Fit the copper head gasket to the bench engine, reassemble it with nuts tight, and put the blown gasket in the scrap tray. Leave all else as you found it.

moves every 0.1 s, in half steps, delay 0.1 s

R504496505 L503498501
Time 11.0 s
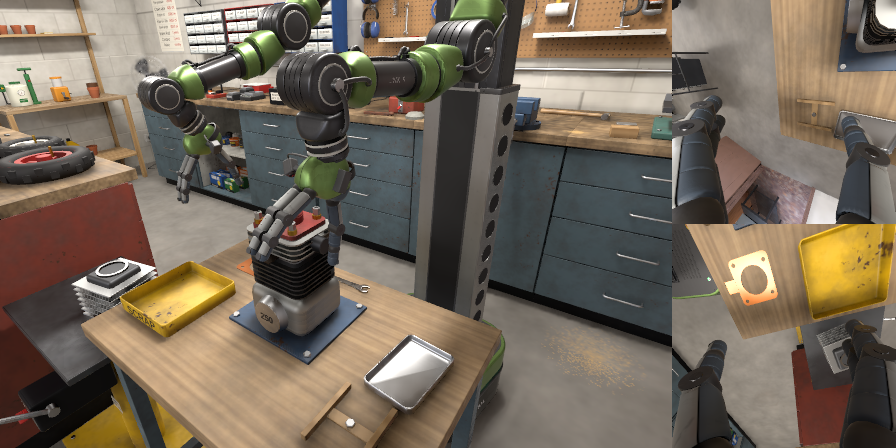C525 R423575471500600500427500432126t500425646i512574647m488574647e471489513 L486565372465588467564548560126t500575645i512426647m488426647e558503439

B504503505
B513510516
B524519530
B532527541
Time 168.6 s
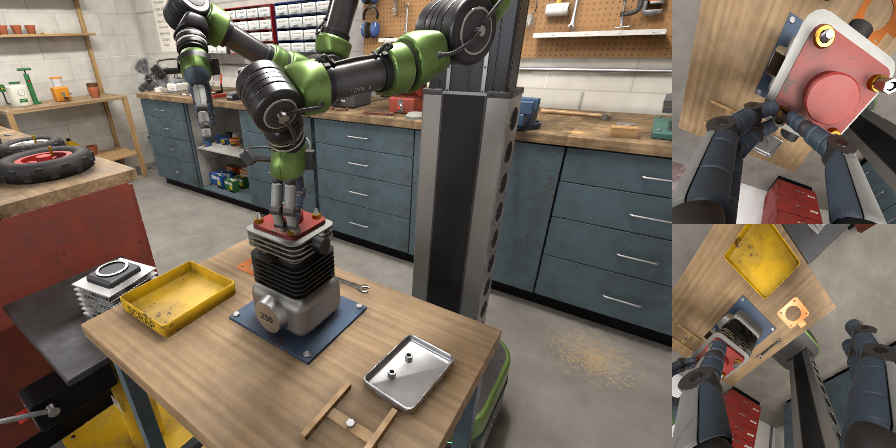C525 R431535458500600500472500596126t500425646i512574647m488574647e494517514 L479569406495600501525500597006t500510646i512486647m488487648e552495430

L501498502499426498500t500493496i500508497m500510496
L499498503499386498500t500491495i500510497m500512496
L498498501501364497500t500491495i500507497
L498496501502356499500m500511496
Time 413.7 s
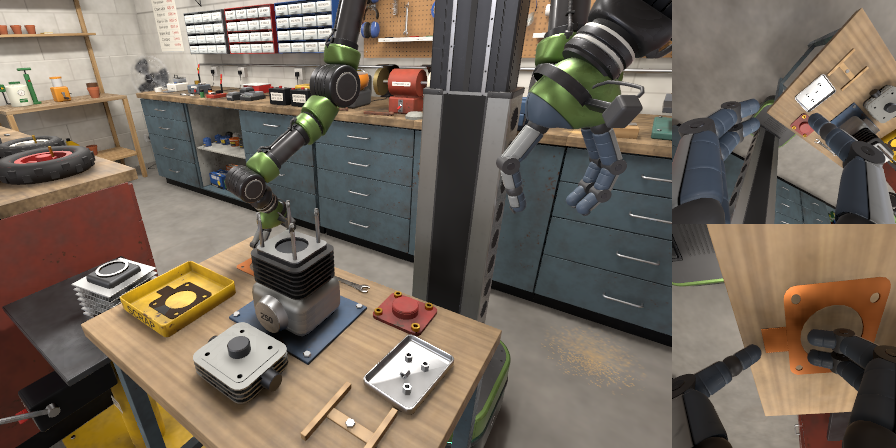C525 R455629482500600500439500421045t500469629i512531631m488531630e500523512 L563540356500600500400500503054t500536646i512465646m488466646e602521431

R501516502
R501512502
hold
Rt500499501
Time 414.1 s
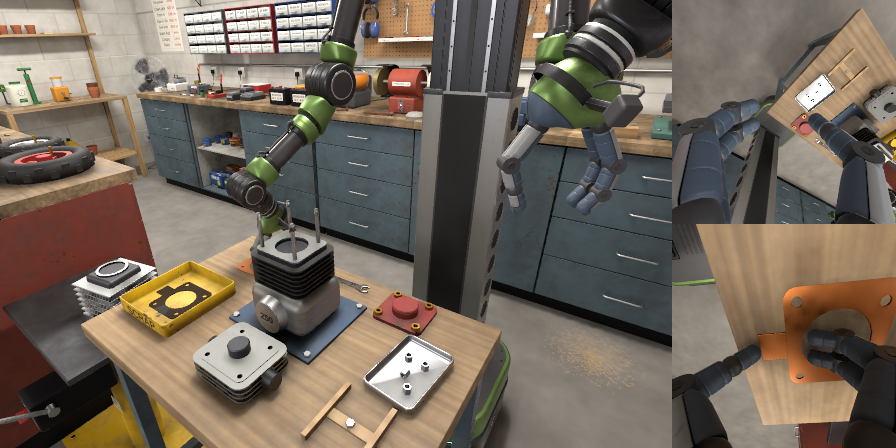C525 R455631482500600500439500421045t500469629i512531631m488531630e497522510 L563540356500600500400500503054t500536646i512465646m488466646e602521431

hold
hold
Rt500504501i500495500m500495500
hold
Ri500495500
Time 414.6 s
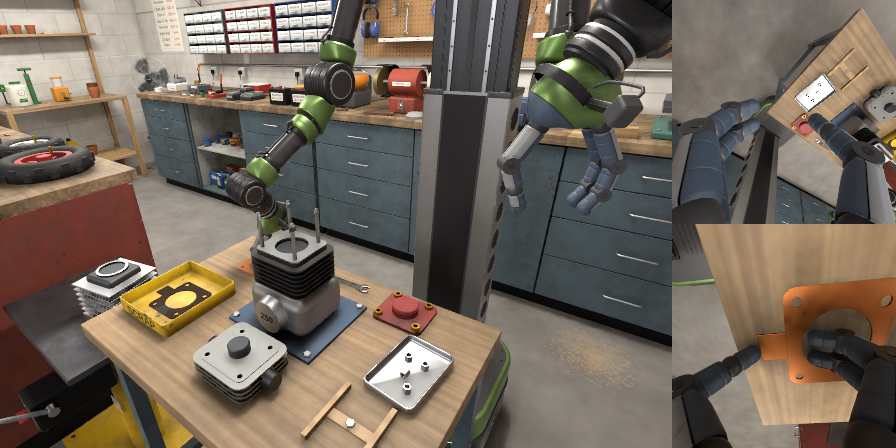C525 R455632482501600501439501421044t500469629i512530630m488530630e497521510 L563540356500600500400500503054t500536646i512465646m488466646e602521431

Rt500504501i500495500m500495500
Rt500504501i500501500
Rt500504501m500495500
Rt500504501m500501500
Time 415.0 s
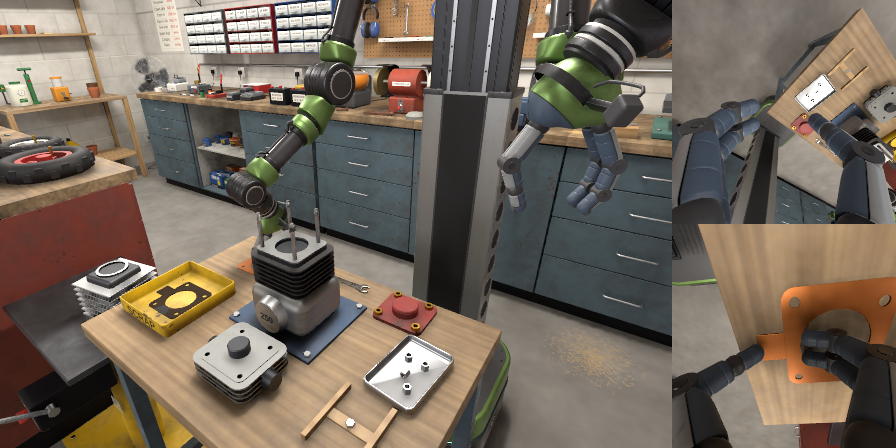C525 R455632482501600501439501421036t500472629i512525631m488525630e497521510 L564540356500600500400500503054t500536646i512465646m488466646e602521431

Rt500504501
Rt500502499i500497499m500497499
Rt500508496i500492497m500492497
Rt500513493i500489496m500487495
Rt500515493i500488496
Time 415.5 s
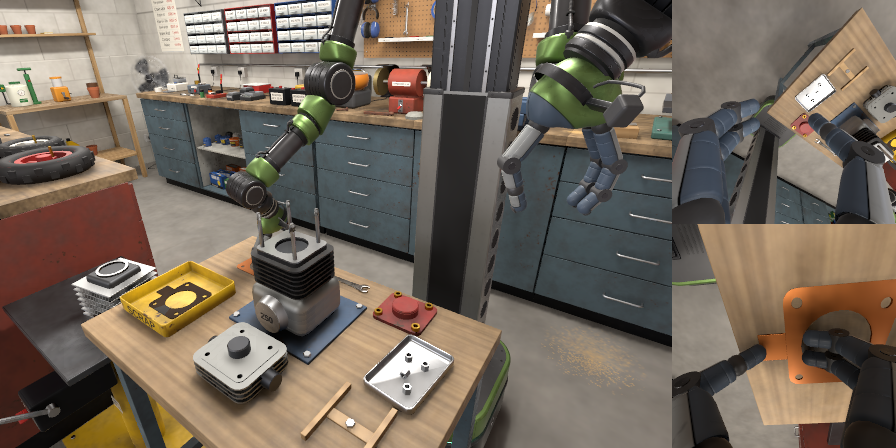C525 R455632482501600501439501420035t500474628i512526630m488525631e497522510 L564540356500600500400500503054t500536646i512465646m488466646e602521431

hold
R501502502
R501498502
R501494502
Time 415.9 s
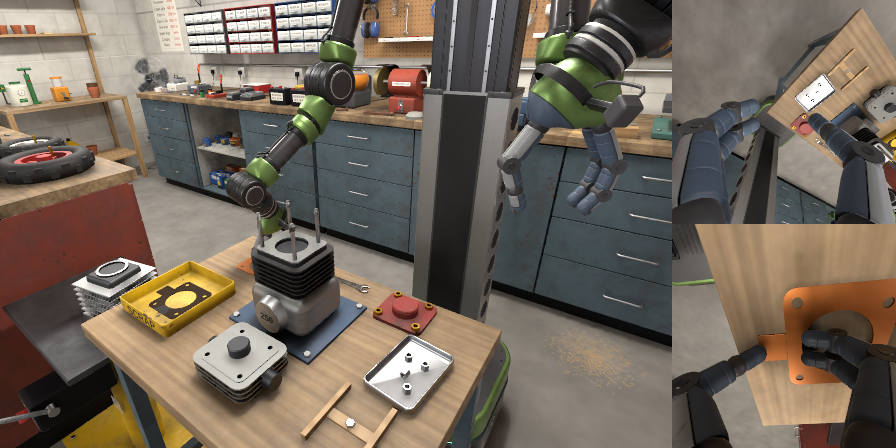C525 R455632482500600500439501421034t500474628i512525630m488524630e497522510 L563540356500600500400500503054t500536646i512465646m488466646e602521431

R501486502
R501480502
R501474502
R503470501
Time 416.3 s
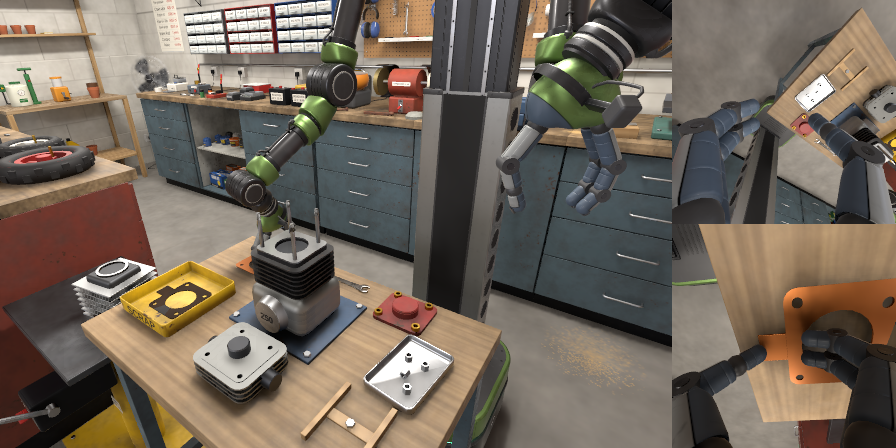C525 R455630482501600500439501421034t500474628i512525630m488524630e498522511 L563540356500600500400500503054t500536646i512465646m488466646e602521431

R501466502
R503466501
R501470502
R501474502
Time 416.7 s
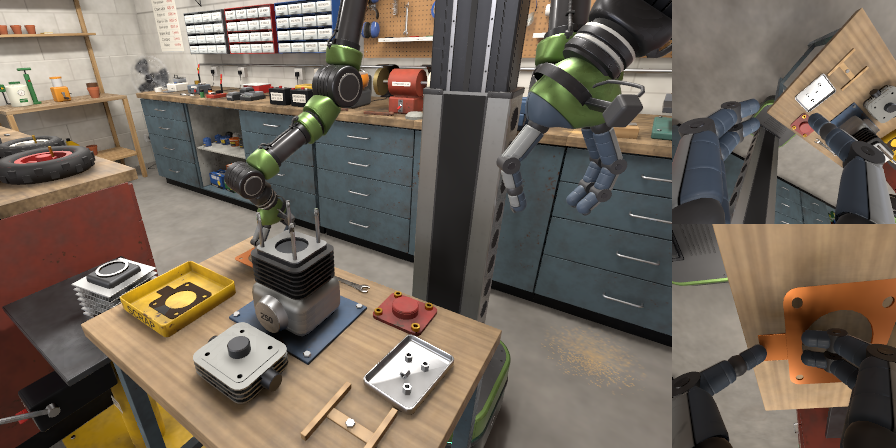C525 R455625482500600500439500421034t500474628i512525630m488524630e502524514 L563540356500600500400500503054t500536646i512465646m488466646e602521431

R501482502
hold
R501494502
hold
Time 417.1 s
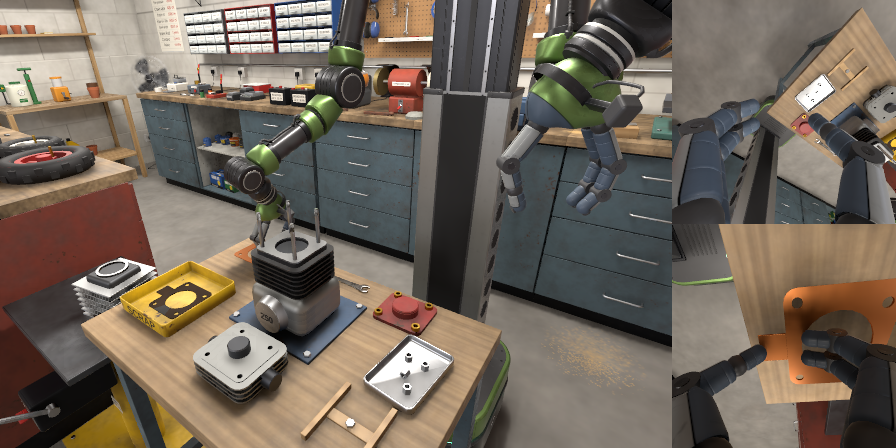C525 R455622482500600500439500421034t500474628i512525630m488524630e503524515 L563540356500600500400500503054t500536646i512465646m488466646e602521431

hold
R501498502499500503500
hold
hold
hold
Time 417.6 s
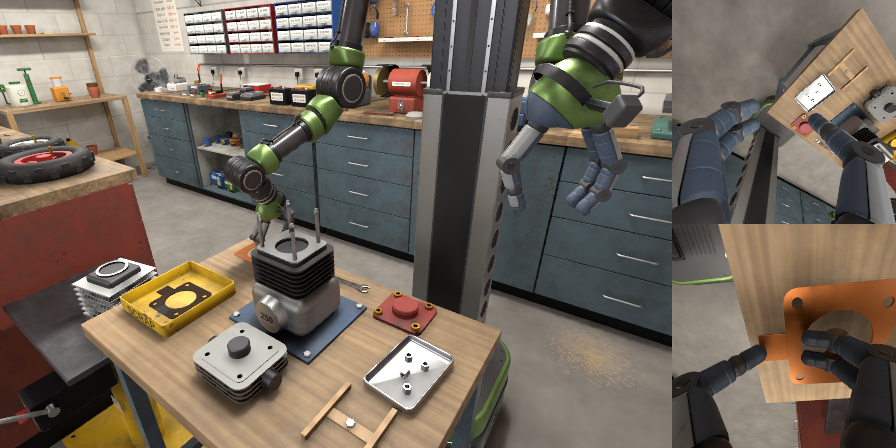C525 R455622482500600500439500421034t500474628i512525630m488524630e504525516 L563540356500600500400500503054t500536646i512465646m488466646e602521431

hold
hold
hold
R502500499
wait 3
R498482501500484500500
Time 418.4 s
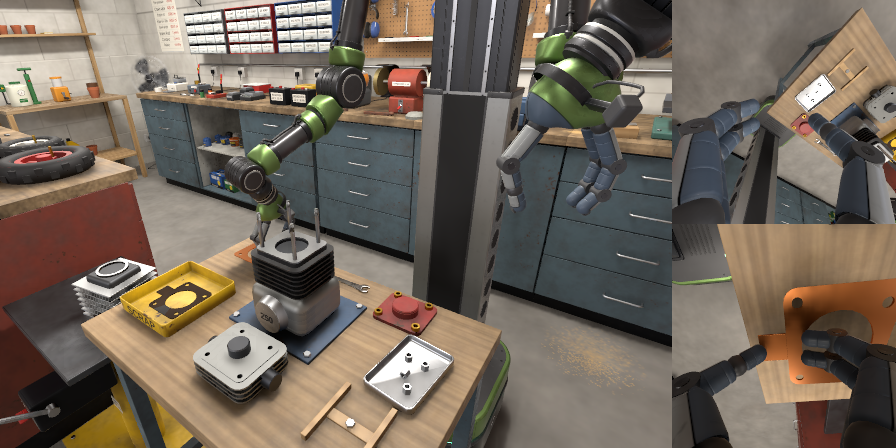C525 R455622482499600500439500421034t500474628i512525630m488524630e504525515 L563540356500600500400500503054t500536646i512465646m488466646e602521431

R495462498500468500500
R490438496500446500500t500514495i500489495m500487495
R487424490500432500500
R483414485500424500500
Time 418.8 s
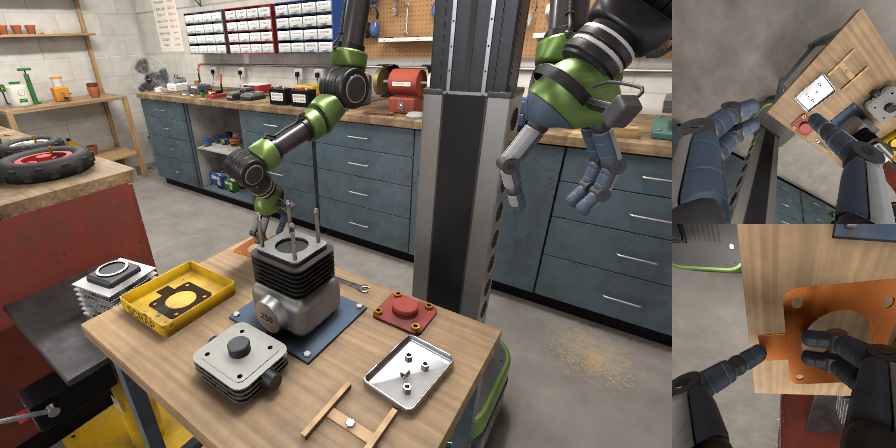C525 R454616481500600500455500410033t500474629i512525630m488524630e506525517 L563540356500600500400500503054t500536646i512465646m488466646e602521431

R482410484500420500500
R480408478501420502500
R481410475503418501500
R481410469503418501500
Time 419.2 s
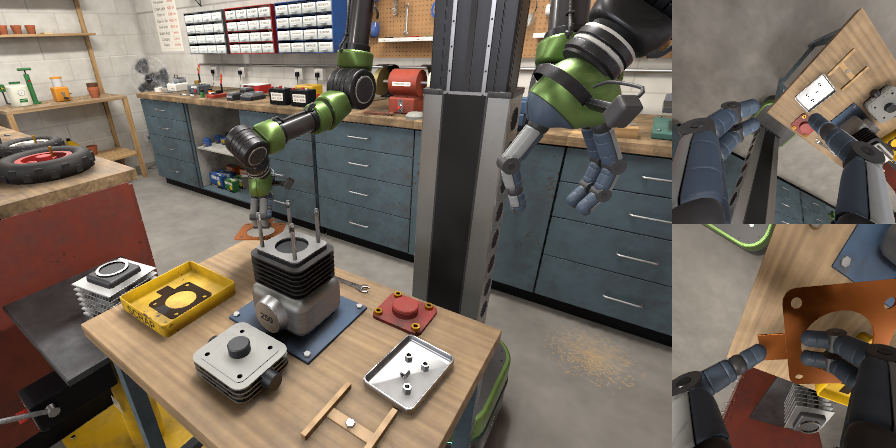C525 R451602478500600500499500400033t500474629i512524630m488524630e511526519 L563540356500600500400500503054t500536646i512465646m488466646e602521431

R481410465502418499500
R482410462500420500500
R484410457500420500500
R485410454501420502500
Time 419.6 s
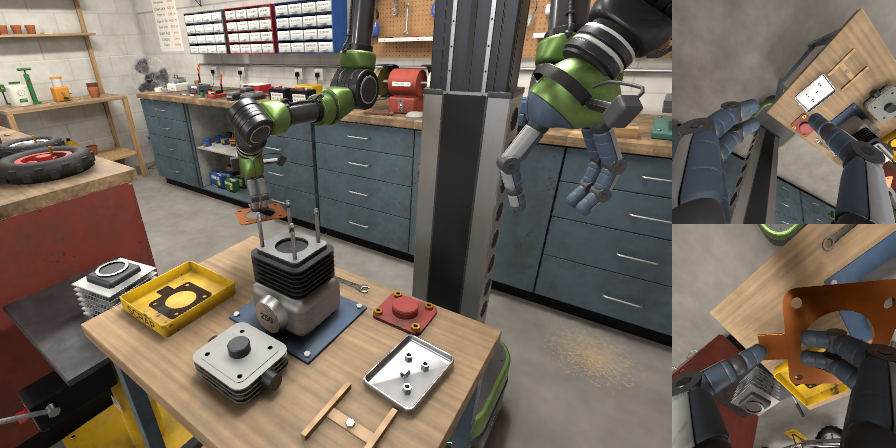C525 R448587472500600500543500410033t500474629i512524630m488524630e513527520 L563540356500600500400500503054t500536646i512465646m488466646e602521431

R488410451501418502500
R490412446501418502500
R496416439500418500500
R502424432500418500500
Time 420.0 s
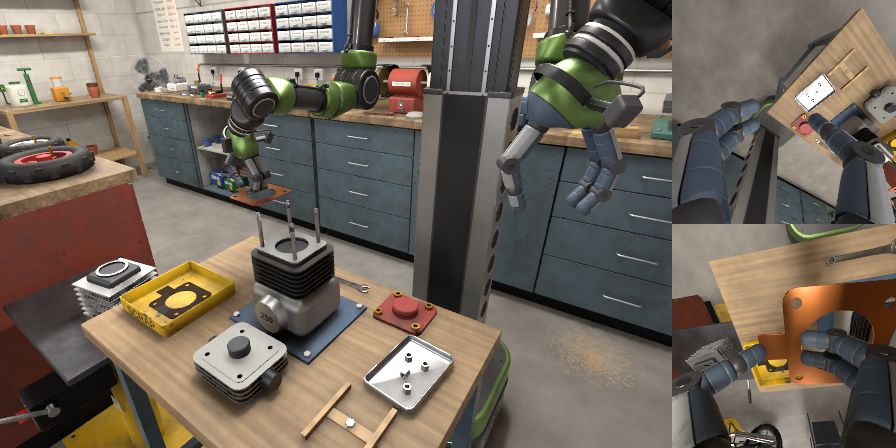C525 R446573463499600501579501438033t500474629i512524630m488524630e514527520 L563540356500600500400500503054t500536646i512465646m488466646e602521431

R509432423500418500500m500489495
R518444412500420500500
R526454402500420500500
R537470391498420501500
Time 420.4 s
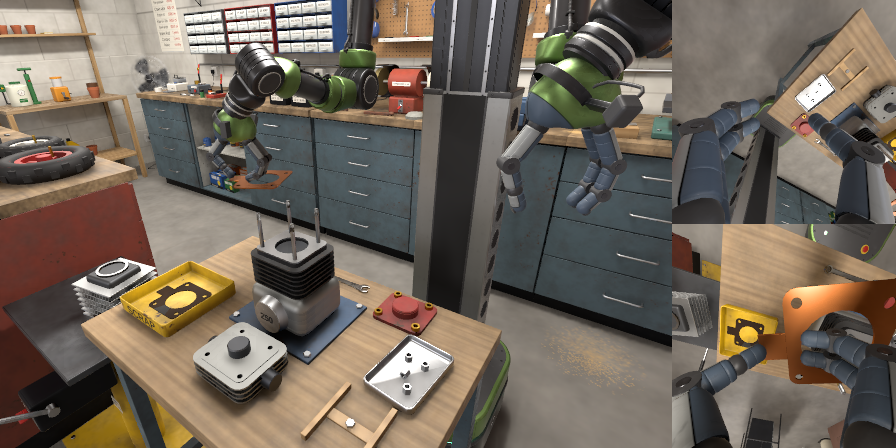C525 R447563450499600501598501480033t500474629i512524630m488524630e513526517 L563540356500600500400500503054t500536646i512465646m488466646e602521431

R546482383499418503500
R553490378499418503500
R556494381498418501500
R556496390498420501500
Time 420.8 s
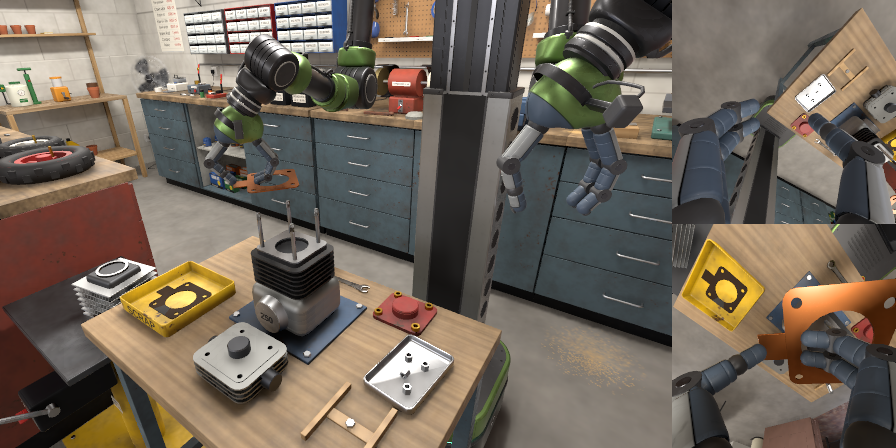C525 R455560431497600501597502526033t500474629i512524630m488524630e512525511 L563540356500600500400500503054t500536646i512465646m488466646e602521431

R554498401497420499500
R551500414498422501500
R548506428498428501500
R537520448500444500500
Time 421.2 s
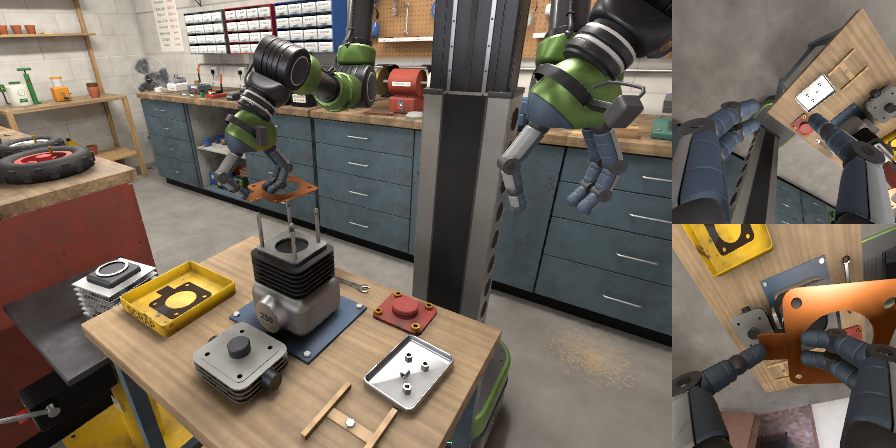C525 R464560414497600499576502565033t500474629i512524630m488524630e512523505 L563540356500600500400500503054t500536646i512465646m488466646e602521431

R524534468499464498500
R511540489499482498500
R506538498
R502524504
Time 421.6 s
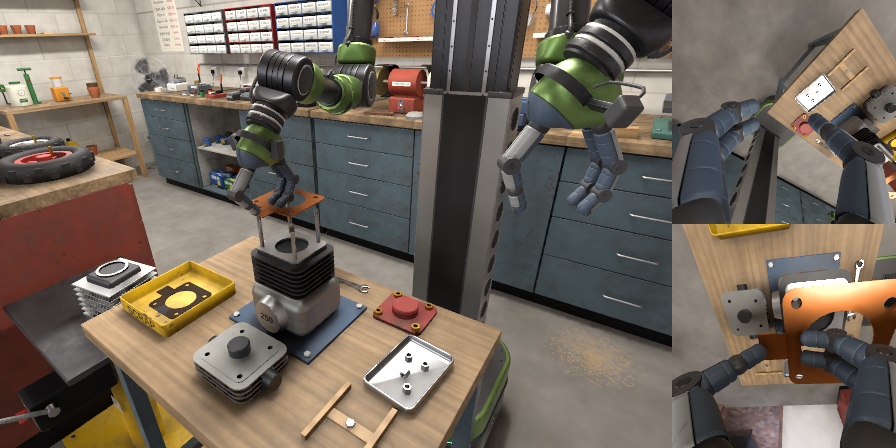C525 R468565408497600499560502580033t500474629i512524630m488524630e512523503 L563540356500600500400500503054t500536646i512465646m488466646e602521431

hold
hold
hold
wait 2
Rt500514492m500489496
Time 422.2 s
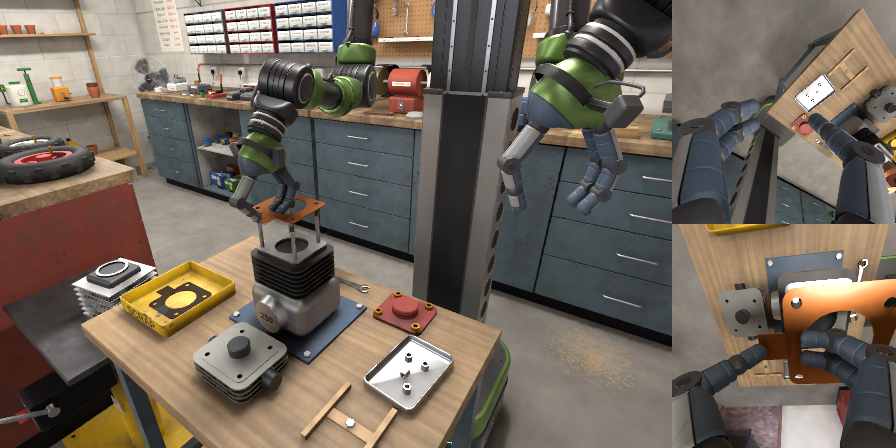C525 R468567409498600498560503580033t500474629i512524630m488524630e512523504 L563540356500600500400500503054t500536646i512465646m488466646e602521431

R499496503
hold
hold
R499498503
R499500503497500499500
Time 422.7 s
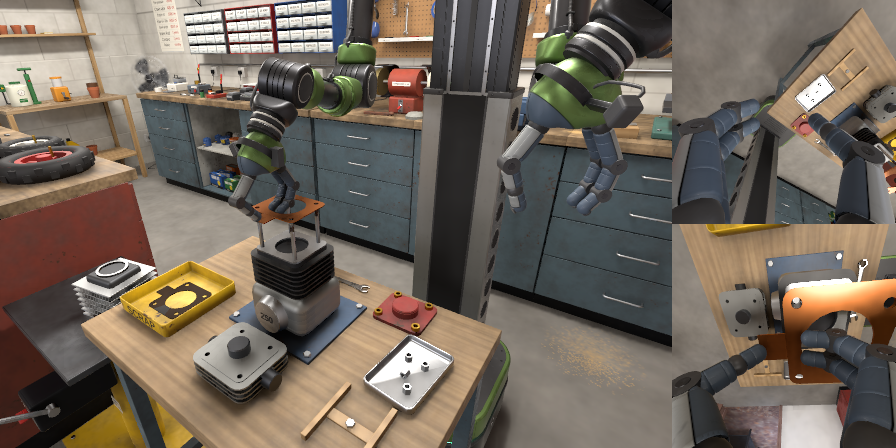C525 R468567409498600498560503580033t500474629i512525630m488524631e512523504 L563540356500600500400500503054t500536646i512465646m488466646e602521431

hold
R500500504496500500500
R500500504
R502500504496500500500
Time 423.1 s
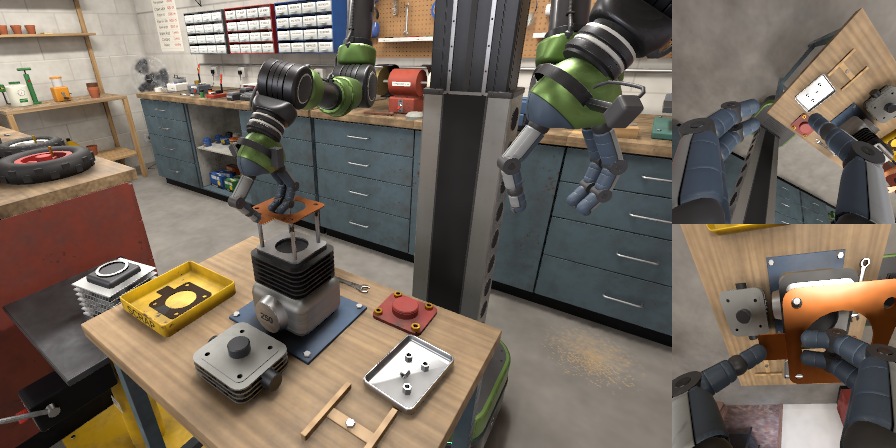C525 R467568409498600497560504580033t500474629i512525630m488524631e512523504 L563540356500600500400500503054t500536646i512465646m488466646e602521431

R502504504
R501506502496500502500
R499508503498500501500
R499510503
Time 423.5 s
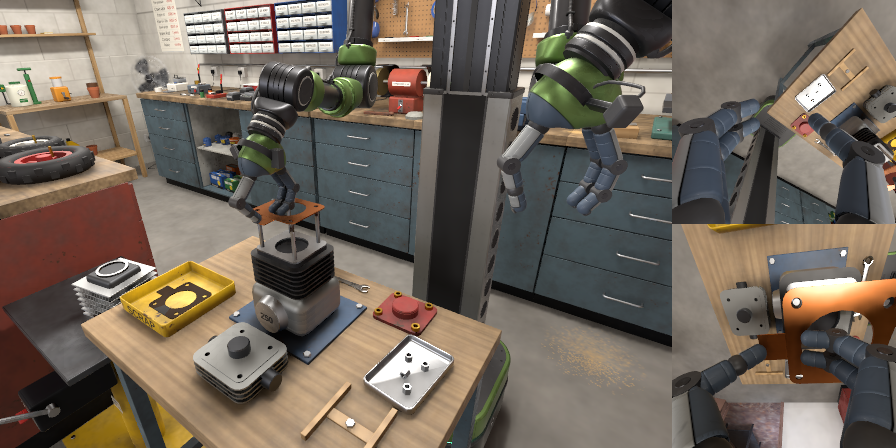C525 R467569409498600495560506580033t500474629i512525630m488524631e512524505 L563540356500600500400500503054t500536646i512465646m488466646e602521431

R502510504
R502510504
R501508502
hold
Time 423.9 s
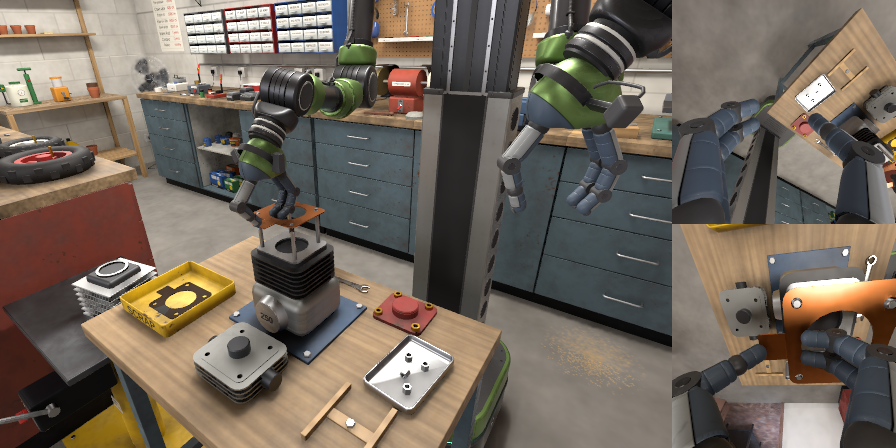C525 R467570409498600495560506580033t500474629i512525630m488524631e512524506 L563540356500600500400500503054t500536646i512465646m488466646e602521431

hold
hold
R502512504
R502526504
R502540504
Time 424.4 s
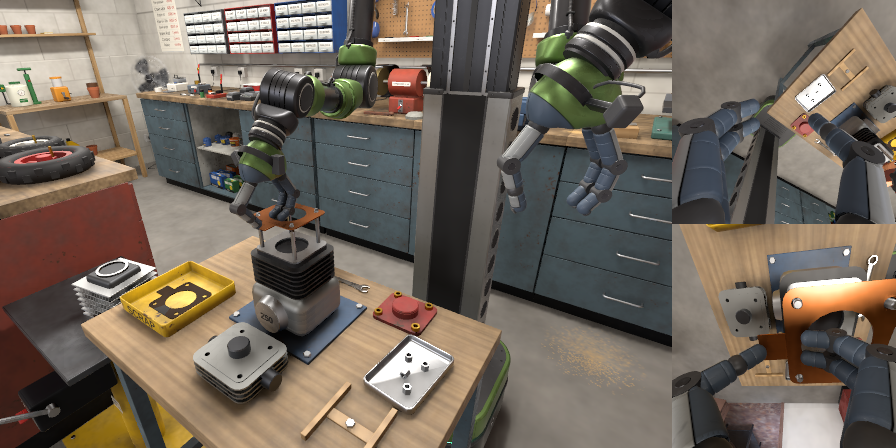C525 R467571409498600495560506580033t500474629i512525630m488524631e512524506 L563540356500600500400500503054t500536646i512465646m488466646e602521431

R501542502
R501544502
R501544502
R499542503
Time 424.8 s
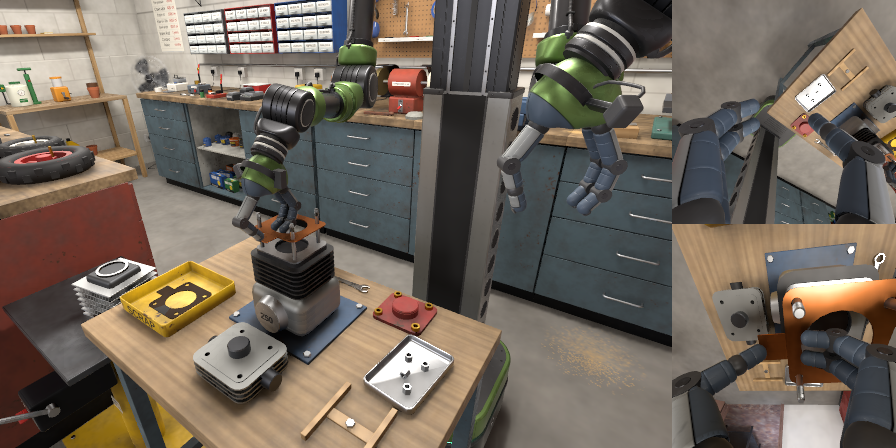C525 R468578409498600495560506580033t500474629i512525630m488524631e513524506 L563540356500600500400500503054t500536646i512465646m488466646e602521431

R500540504
R499534503
R502526504
R501514502
